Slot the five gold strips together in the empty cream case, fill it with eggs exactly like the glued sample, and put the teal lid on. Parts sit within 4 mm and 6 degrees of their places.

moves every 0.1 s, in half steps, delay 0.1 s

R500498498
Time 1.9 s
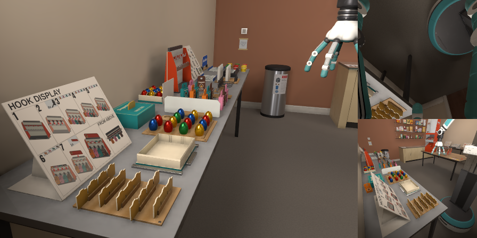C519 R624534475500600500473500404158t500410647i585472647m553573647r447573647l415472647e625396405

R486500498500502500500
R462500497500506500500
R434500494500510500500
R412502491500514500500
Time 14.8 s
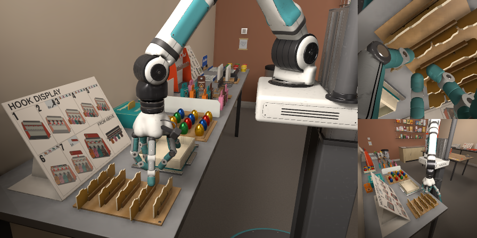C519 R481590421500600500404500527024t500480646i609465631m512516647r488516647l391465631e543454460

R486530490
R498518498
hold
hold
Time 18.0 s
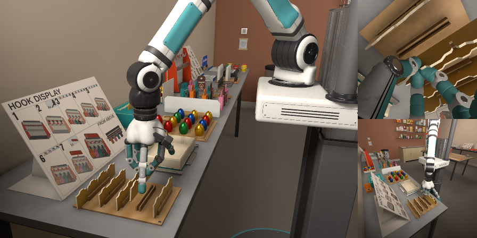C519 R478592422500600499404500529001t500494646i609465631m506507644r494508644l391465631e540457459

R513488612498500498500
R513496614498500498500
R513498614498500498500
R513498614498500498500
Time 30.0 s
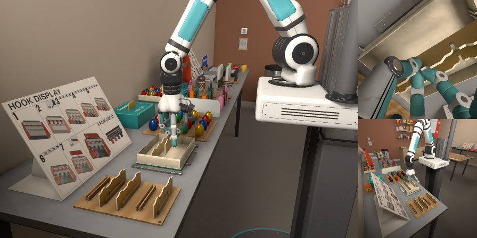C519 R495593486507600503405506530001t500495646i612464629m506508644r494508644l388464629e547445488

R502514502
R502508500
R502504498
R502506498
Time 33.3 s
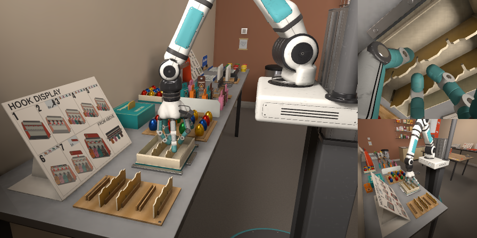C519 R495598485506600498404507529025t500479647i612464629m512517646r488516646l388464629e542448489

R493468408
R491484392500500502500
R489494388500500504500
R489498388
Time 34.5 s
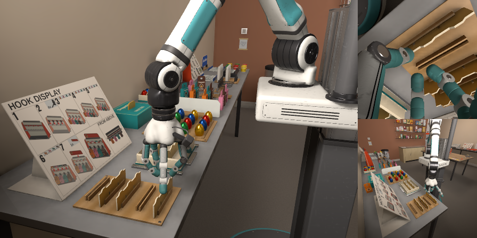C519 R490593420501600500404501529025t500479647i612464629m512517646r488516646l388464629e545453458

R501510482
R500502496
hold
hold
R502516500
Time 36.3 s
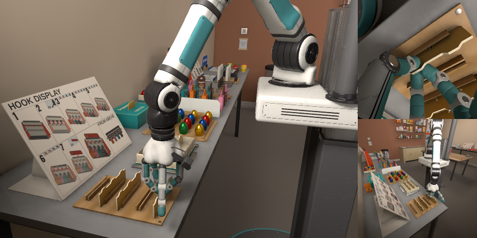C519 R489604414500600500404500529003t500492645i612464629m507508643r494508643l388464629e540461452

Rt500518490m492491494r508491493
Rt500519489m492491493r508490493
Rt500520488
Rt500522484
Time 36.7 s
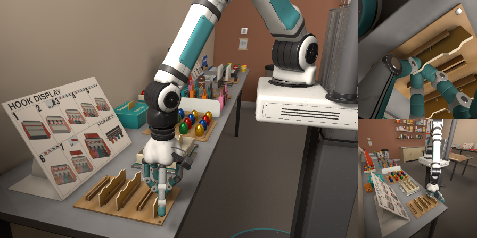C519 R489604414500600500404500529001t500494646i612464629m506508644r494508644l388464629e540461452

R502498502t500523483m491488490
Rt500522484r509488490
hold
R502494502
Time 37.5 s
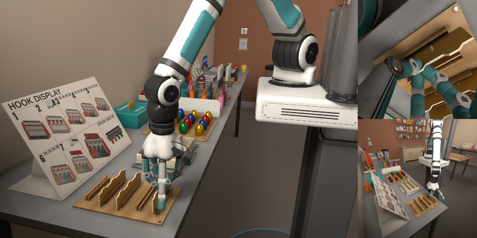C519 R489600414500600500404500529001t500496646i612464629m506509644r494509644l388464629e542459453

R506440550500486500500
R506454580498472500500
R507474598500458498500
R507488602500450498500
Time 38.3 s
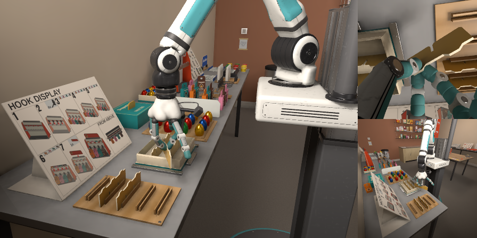C519 R490586449502600499404502474001t500496645i612464629m506509644r494509644l388464629e550445472

R507498588502446500500
R507498588502446500500
R507498590502446498500
R505498592502446498500
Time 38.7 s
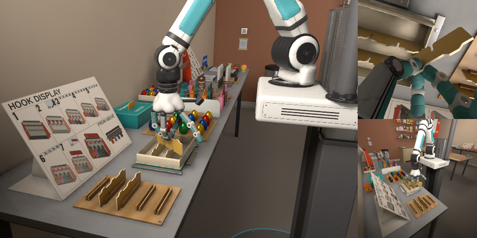C519 R491587468503600501422503437001t500496645i612464629m506509644r494509644l388464629e551443480

R507498594504448500500
R507498596504448500500
R507500590502452498500
R508504580502460500500
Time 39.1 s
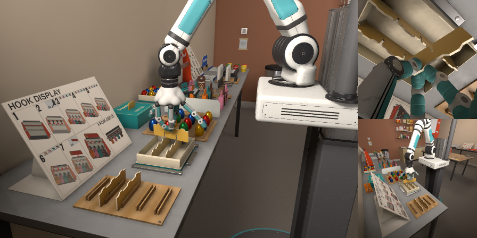C519 R492587487503600503448504414001t500496645i612464629m506509644r494509644l388464629e552442488

R506508560502472500500
R505510538502482500500
R501506520502490500500
hold
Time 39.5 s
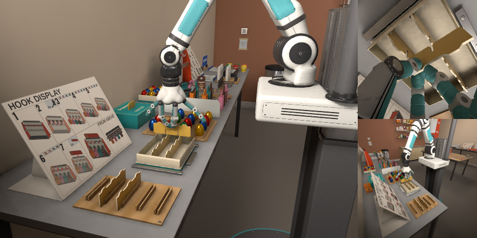C519 R493589501502600504470505405001t500496645i612464629m506509644r494509644l388464629e551443493

R502498500
hold
R502500500
R504508502496500504500
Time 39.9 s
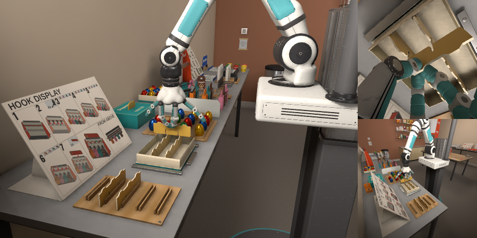C519 R492589501502600505471505404001t500496645i612464629m506509644r494509644l388464629e550443494

R504516502492500506500
R504524502
R504528502
R502534500
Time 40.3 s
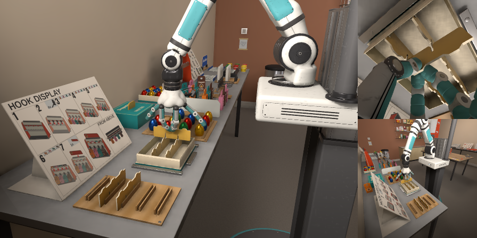C519 R493593501500600501471501404001t500496645i612464629m506509644r494509644l388464629e548444495

R502534500
R502532502
R502526502
R502514502
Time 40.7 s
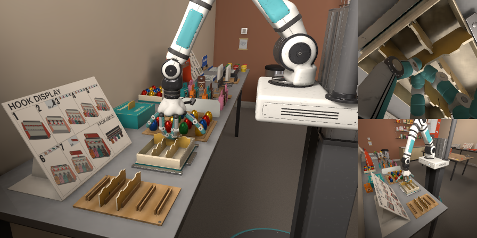C519 R493601501500600501471501404001t500496645i612464629m506509644r494509644l388464629e542448495

hold
hold
hold
hold
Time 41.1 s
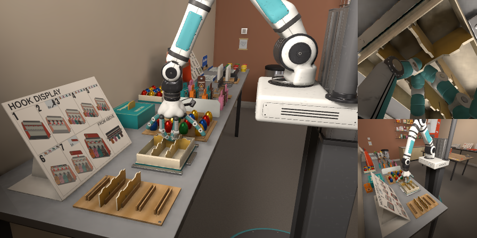C519 R493602501500600501471501404001t500496645i612464629m506509644r494509644l388464629e541449496

Rt500507494m502502499r498502499
Rt500490500m504506500r496506500
Rm504506500r496506500
Rt500490500m505505500r495505500
Rt500490500m505505499r495505499
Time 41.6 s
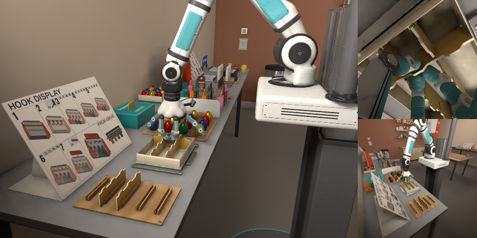C519 R493602501500600501471501404011t500490645i612464629m508513643r492513644l388464629e541449496

R502500500t500496501m506505499r494505499
Rt500499501m506504499r494505499
Rm508506501r493506501
Rm509507503r492507503
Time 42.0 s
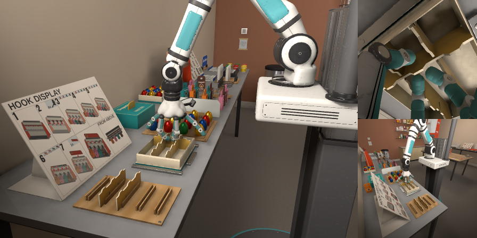C519 R493602501500600501471501404022t500482646i612464629m511516641r489516641l388464629e541449496

Rm508505504r494504504
Rm505501503r496500503
Rm502497502r497496502
Rm500494501r498493501
Rm499493500r498492501
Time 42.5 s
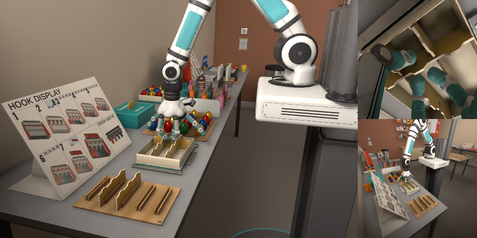C519 R492602501500600501471501404023t500483646i612464629m512517642r489517642l388464629e541449496

Rm498494501r498494501
Rm500498502r497499502
Rm501504503r497505503
R502486502m503509502r496510502
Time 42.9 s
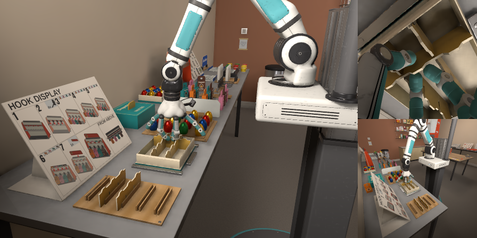C519 R492602501500600501471501404016t500483646i612464629m510512643r489512643l388464629e541449495

R502464498m502509500r499510500
R495454476500512500500m502506500r500507500
R482456445500530500500t500498501m500499501r502499501
R472470421500542500500t500497501m499495501r502494501
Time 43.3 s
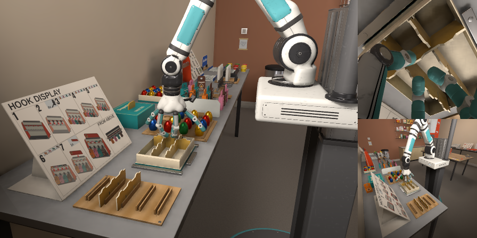C519 R492596499500600501467501405027t500484646i612464629m512520644r487521644l388464629e545446494

R469484409498548500500t500497501m498494501r502493501
R469494409498552500500m499496501r501496501
R471498413498552500500t500499500
R472498417498552500500
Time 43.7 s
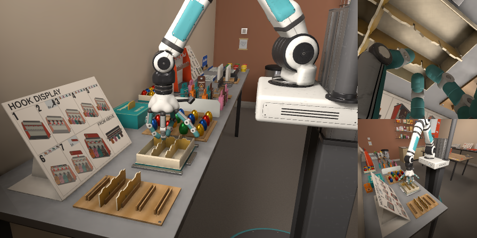C519 R486592482500600501441501420023t500481647i612464629m511516645r489516646l388464629e545447485

R472498417498552500500r500499500
R472498417498552502500
R472498419500552502500
R472498419500552500500
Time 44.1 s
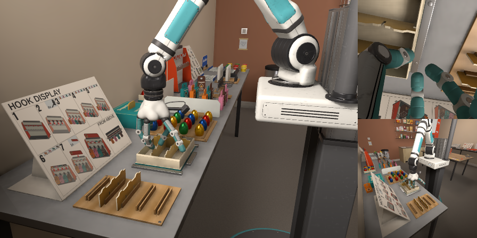C519 R480592463501600501414501449022t500480647i612464629m511515646r489515646l388464629e541450477

R470498417498552500500
R471498415498552502500
R471498413498552502500
R471502415498548502500
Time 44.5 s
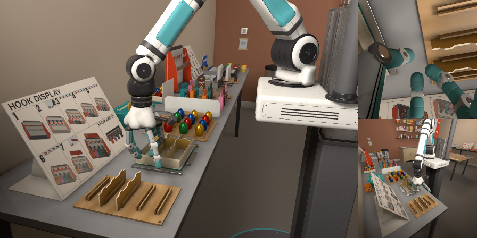C519 R472592442501600501400501491022t500480647i612464629m511515646r489515646l388464629e538455468

R472504421498542500500
R478510437498532500500
R487514458500524502500
R495512480500514502500
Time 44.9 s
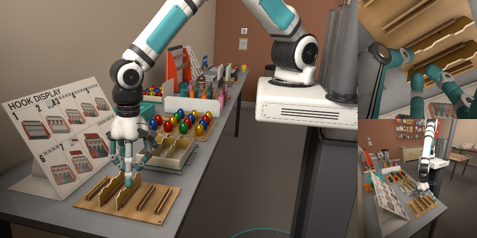C519 R466593424501600500403501523022t500480647i612464629m511515646r489515646l388464629e534463459

hold
R502498502
hold
hold
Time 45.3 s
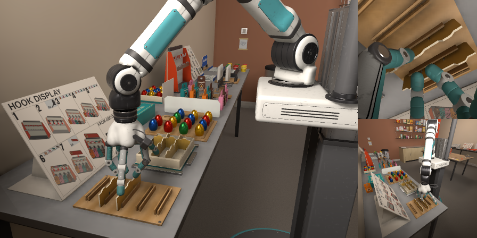C519 R465595421500600500404500529022t500480647i612464629m511515646r489515646l388464629e533465458

R502498500
R502504500
R502520500
R502534500
R502536500
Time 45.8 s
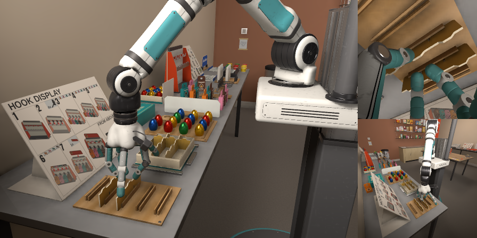C519 R465597421500600500404500529022t500480647i612464629m511515646r489515646l388464629e532466457

R502528502
R502512502
hold
hold
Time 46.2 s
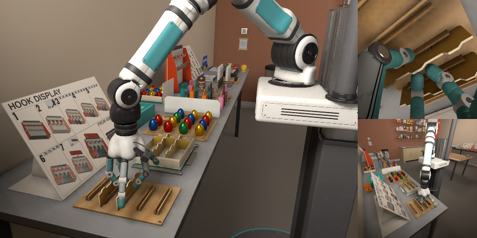C519 R465604421500600500404500529022t500480647i612464629m511515646r489515646l388464629e530469456

hold
Rt500511500m495494500r505494500
Rt500513498m492490495r508490495
Rt500515496m492489493r508489493
Rt500511495m491488491r509488491
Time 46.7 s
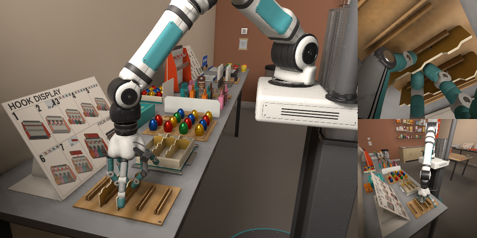C519 R465603421500600500404500529009t500488647i612464629m508510646r492511646l388464629e530469456

Rt500512494m492490493r508490492
Rt500517491
Rt500519490m491490492r509490492
Rt500520489m490490491r510490491
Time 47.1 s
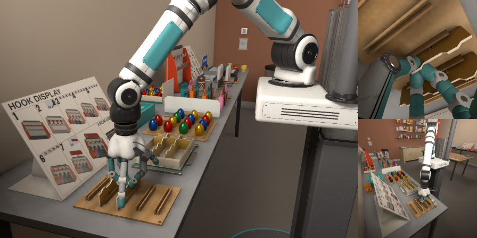C519 R465603421500600500404500529001t500492646i612464629m506506643r494506643l388464629e530469456

Rt500519488
Rm491488490r510488490
hold
hold
R502480502
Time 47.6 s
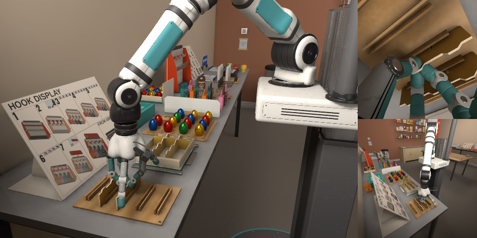C519 R465603421500600500404500529001t500494647i612464629m506508644r494508644l388464629e530469456

R502460502
R506440510
R511432522500496500500
R520440551500480498500
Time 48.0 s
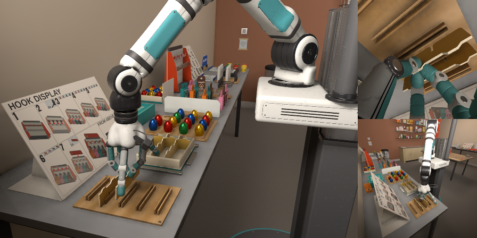C519 R465594423500600500404500528001t500494646i612464629m506508644r494508644l388464629e533465458

R532458577500460498500
R533478587500450498500
R534490583500444498500
R532498579500442498500
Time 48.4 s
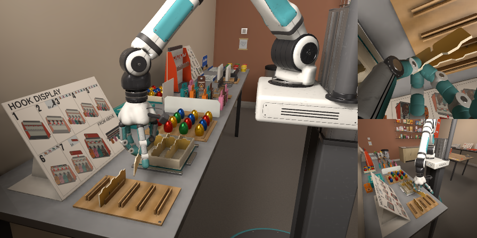C519 R470587436501600500400501504001t500494646i612464629m506508644r494508644l388464629e539455467

R530498577502442498500
R530498575502444498500
R530498573502444498500
R530498575502442498500
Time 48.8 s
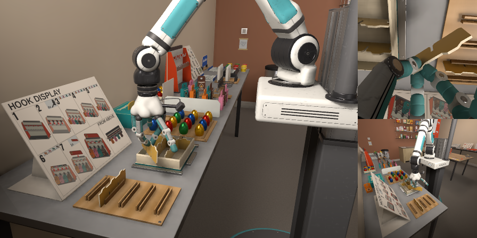C519 R477586455502600501410502456001t500494646i612464629m506508644r494508644l388464629e543450474

R528498575502442498500
R530498575502444498500
R532498577502444498500
R532500579502444498500
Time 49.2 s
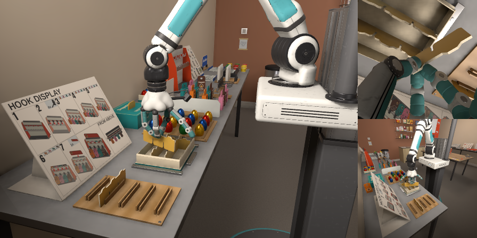C519 R483586472503600503438504422001t500494646i612464629m506508644r494508644l388464629e546446481

R532504577502450498500
R524508561502462500500
R517510541502474500500
R509506520502486500500
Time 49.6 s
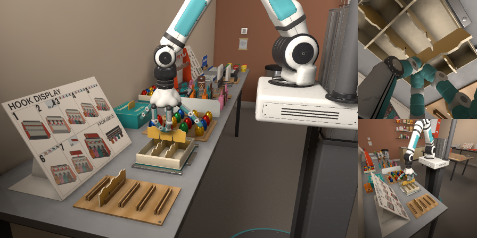C519 R488588487502600504467505406001t500494646i612464629m506508644r494508644l388464629e549444487

hold
hold
hold
R502508500504502500500
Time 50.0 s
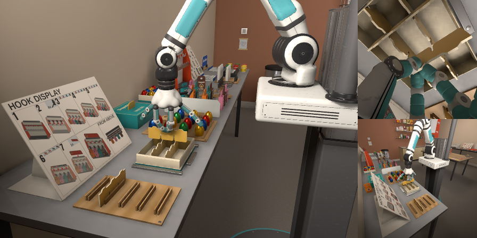C519 R489589488502600505471505405001t500494646i612464629m506508644r494508644l388464629e549444488

R502518498508502498500
R502524498
R502528500502500500500
R502532502
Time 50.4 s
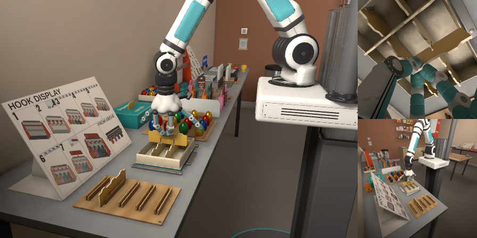C519 R489593488503600509470509405001t500494646i612464629m506508644r494508644l388464629e545446487

R502534502
R502532502
R502526500
R502514500
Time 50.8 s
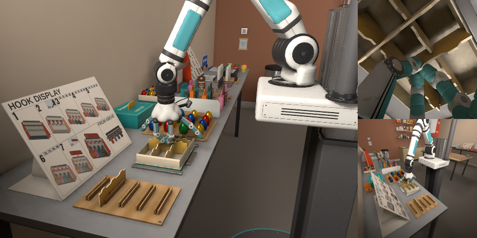C519 R489600488503600509470509405001t500494646i612464629m506508644r494508644l388464629e540450486

hold
hold
Rt500504496m503504502r497504502
Rt500490500m505507502r495507502
Rm506508502
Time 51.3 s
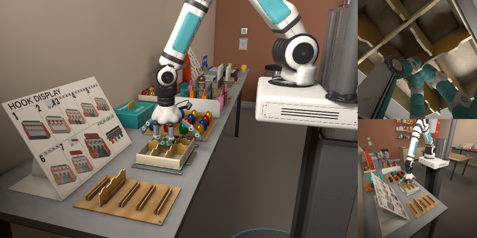C519 R489602488503600509470509405001t500494646i612464629m506508644r494508644l388464629e538451486

Rt500490500m506508502r495506502
Rt500491500m508509503r493509503
Rt500496501m510511505r490510505
Rt500499501m512510506r488511505
